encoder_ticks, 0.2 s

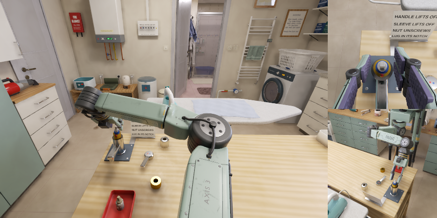R joints 23 106 -81 98 -111 87 76, 826 234 169, 64 -1 -77, 0 -100 1, 38. Torso joints 606. Camera 248 2 546, 89 2 -45, 2 -100 0
2312,3256,1123,3162,784,3036,2911,38,606

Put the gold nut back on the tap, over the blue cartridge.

2318,3267,1138,3166,798,3043,2902,38,607
